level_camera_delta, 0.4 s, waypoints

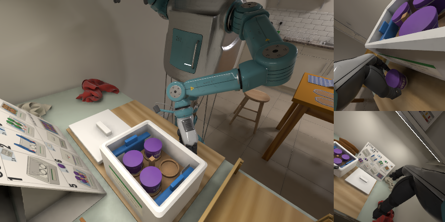R -125 6 682, 0 100 0, -75 0 -66, 96, tips 15 -12 123, 21 106 124, 4 106 125. L 106 440 360, 13 99 4, -34 0 94, 38, tips 16 -10 124, 16 -82 125, 6 -43 74. Camera 501, 4 59 81, 100 -8 0

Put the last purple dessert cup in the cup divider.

R500500500 L500500500500500500482t500490500i500512500m501500497
